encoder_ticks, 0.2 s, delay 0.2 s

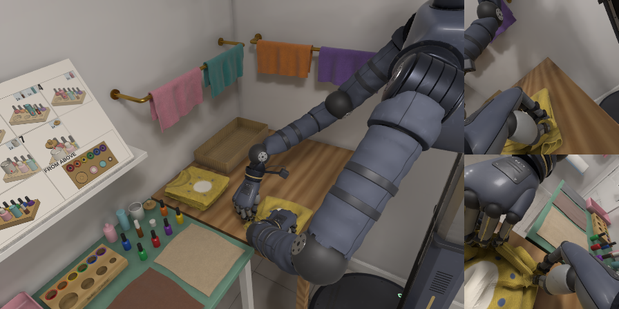R joints 38 -5 -67 49 56 -47 -42, 466 126 37, -1 -10 -100, 14 99 -10, 0, tips 17 39 125, 22 54 127, 8 52 125, -13 47 122, -28 49 109. L joints 22 47 -71 82 124 -43 -111, 320 143 38, -3 -34 -94, 10 94 -34, 0, tips 15 -36 124, 22 -50 126, 4 -50 126, -13 -47 122, -28 -49 109. Torso joints 901. Base. Camera 95 819 858, 43 -70 -58, -88 -47 -8
2479,1995,1287,2602,2685,1508,1567,0,17,39,125,22,54,127,8,52,125,-13,47,122,-28,49,109,2295,2586,1244,2986,3460,1555,790,0,15,-36,124,22,-50,126,4,-50,126,-13,-47,122,-28,-49,109,901,0,0,2048

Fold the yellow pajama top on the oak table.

2479,2006,1283,2601,2715,1527,1543,0,21,84,98,19,26,113,5,40,119,-13,47,122,-28,48,109,2291,2585,1243,2989,3459,1560,790,0,21,-78,100,18,-26,113,5,-35,118,-13,-47,121,-28,-49,109,902,0,0,2048
